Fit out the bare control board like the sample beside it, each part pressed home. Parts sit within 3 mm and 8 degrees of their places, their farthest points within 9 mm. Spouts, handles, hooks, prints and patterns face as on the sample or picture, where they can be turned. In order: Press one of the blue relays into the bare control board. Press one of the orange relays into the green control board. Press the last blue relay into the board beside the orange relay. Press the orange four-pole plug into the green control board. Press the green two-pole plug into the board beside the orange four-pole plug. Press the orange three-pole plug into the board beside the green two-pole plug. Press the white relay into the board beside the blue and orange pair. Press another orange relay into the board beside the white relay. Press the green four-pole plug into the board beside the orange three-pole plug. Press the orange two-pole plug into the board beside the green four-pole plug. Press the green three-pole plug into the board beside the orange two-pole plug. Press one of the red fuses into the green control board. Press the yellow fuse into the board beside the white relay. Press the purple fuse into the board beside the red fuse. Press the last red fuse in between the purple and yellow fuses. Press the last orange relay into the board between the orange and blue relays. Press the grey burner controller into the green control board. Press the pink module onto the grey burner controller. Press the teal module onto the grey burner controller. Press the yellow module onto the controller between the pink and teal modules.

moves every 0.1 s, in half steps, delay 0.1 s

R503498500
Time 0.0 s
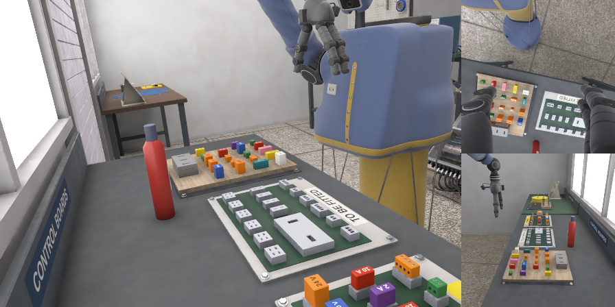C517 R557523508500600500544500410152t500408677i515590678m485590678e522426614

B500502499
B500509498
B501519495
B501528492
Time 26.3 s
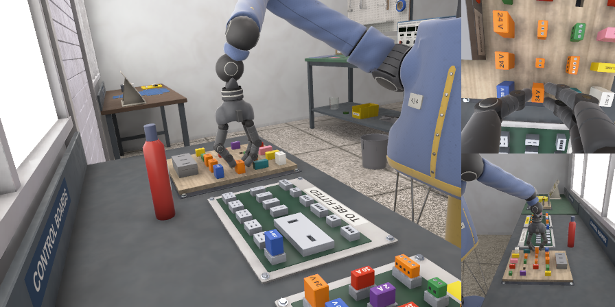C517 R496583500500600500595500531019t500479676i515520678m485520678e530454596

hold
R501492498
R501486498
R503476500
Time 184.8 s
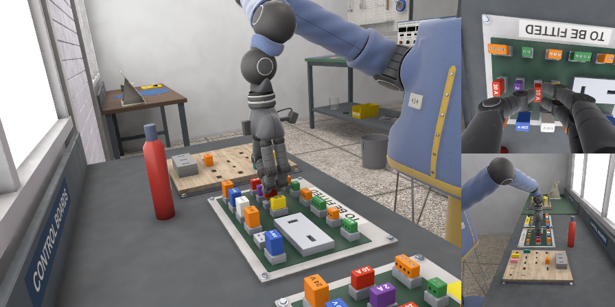C517 R512580444501600497532497405009t500484676i515515678m485515678e521463551

R503504500
R503506500
R503508500
R501508498
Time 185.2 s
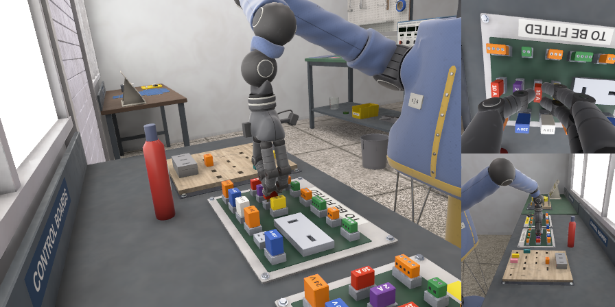C517 R512581444501600497532497405009t500484676i515515678m485515678e520463551

R501506498
hold
hold
R503504500
hold
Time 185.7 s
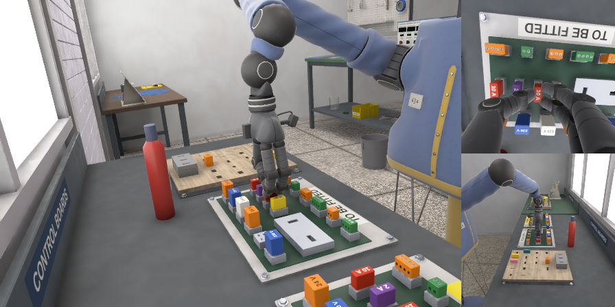C517 R512582444501600497532497405009t500484676i515515678m485515678e520464551

R503506500
R503508500
hold
hold
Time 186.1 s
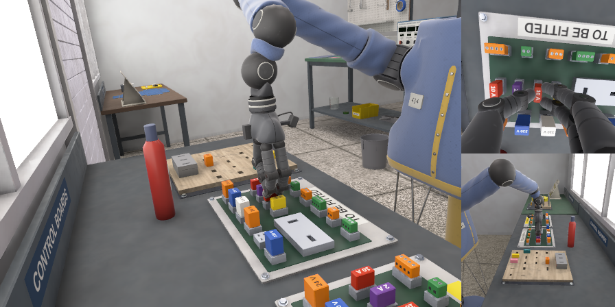C517 R512582444501600497532497405009t500484676i515515678m485515678e520464551

R501504498t500519491i500484493m500484493
R501502498t500507498i500494498m500494498
Rt500499500i500501500m500501500
R503500500t500498500i500502500m500502500
R503496500t500498500i500502500m500502500
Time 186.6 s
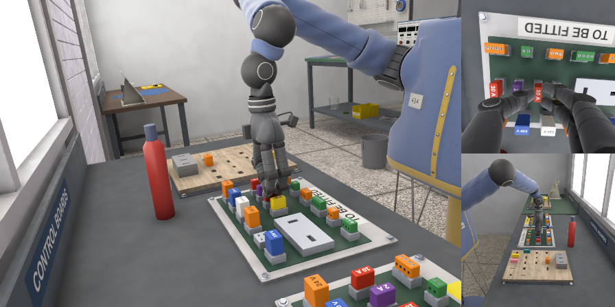C517 R512582444501600497532497405011t500483676i515516678m485516678e520464551

R503488500
R504478498e509486501
R504474498
R504480498i500501500m500502500
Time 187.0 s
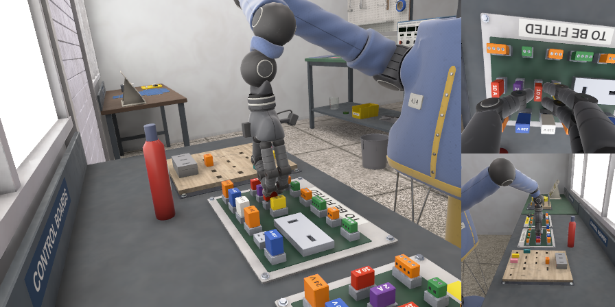C517 R512580444501600497532497405015t500481676i515518678m485518678e521463551

Rt500499500
R503498500
Rt500499500i500501500
Rt500503500i500496500m500496500
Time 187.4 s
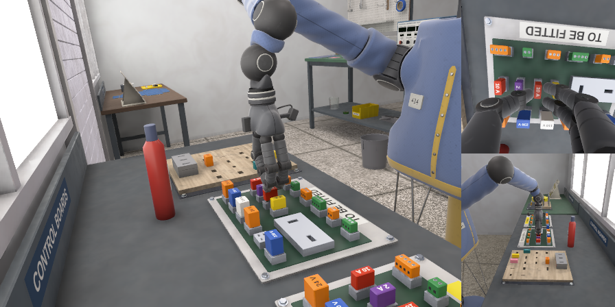C517 R512578444501600497532497405016t500480676i515519678m485519678e522461551

Rt500504500i500495500m500495500
Ri500495500m500495500
Rt500504500i500495500m500495500
Rt500504500i500495500m500495500
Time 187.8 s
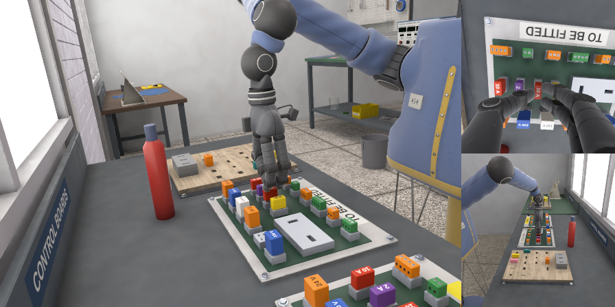C517 R513578444501600497532497405009t500483676i515515678m485515678e522461551

Rt500504500i500495500m500495500
Rt500504501i500495500m500495500
Rt500504501i500496500m500496500
Rt500501500i500499500m500499500
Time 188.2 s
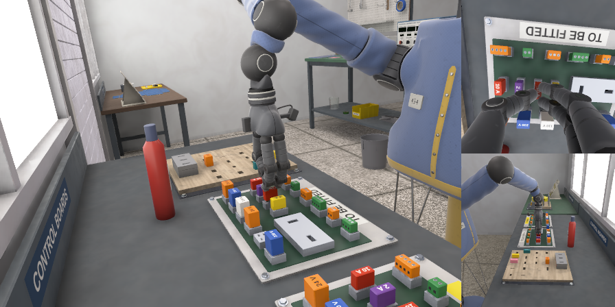C517 R513578444501600497532497405000t500488676i515509678m485510678e522461551

Rt500507497i500494498m500494498
R501500498t500516492i500487494m500487494
Rt500524487i500480490m500480490
Rt500520488i500483491m500483491
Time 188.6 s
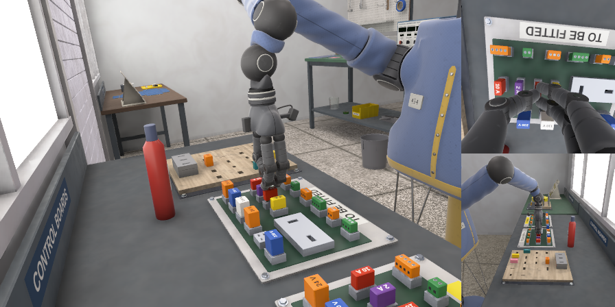C517 R512578444501600497532497405000t500493675i515505677m485505677e522461551

R504500498t500513493i500489495m500489495
Rt500507496i500494497m500494497
R504504498t500502499i500498499m500498499
R503510500t500511494i500491496m500491496
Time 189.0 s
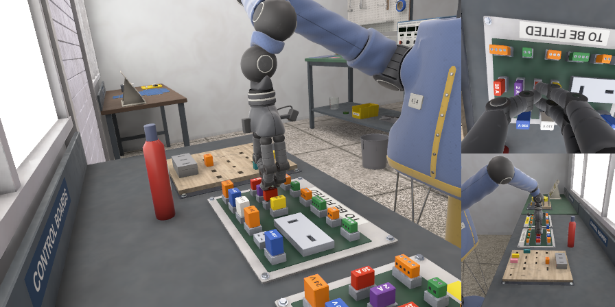C517 R513578444501600497532497405000t500494675i515504677m485504677e522462551

R503516500t500521488i500483491m500483491
R501520498t500522487i500482491m500482491
R501522498
R503524500
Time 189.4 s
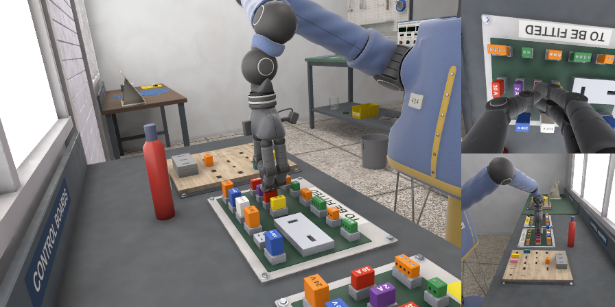C517 R513580443501600497532497405000t500496674i515503676m485503676e521463551

R502526501
hold
R502522501
R502516501
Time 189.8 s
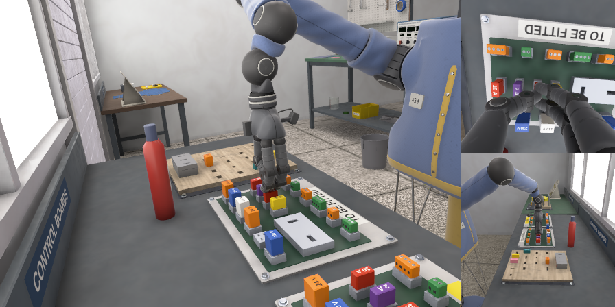C517 R513580443501600497532497405000t500496673i515503676m485503676e521463551

R502510501
R502506501
hold
R503504500
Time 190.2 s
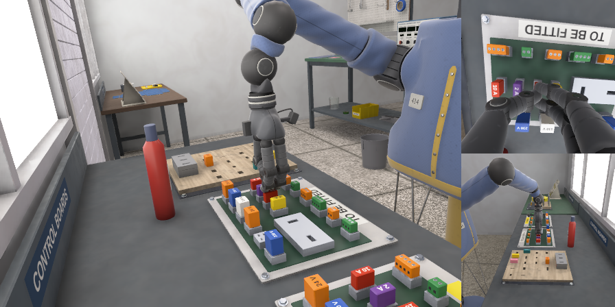C517 R513580443501600497532497405000t500496673i515503676m485503676e521463551

hold
hold
R502494501t500517490i500486493m500486493
R500480503500502500500t500502497i500500498m500500498
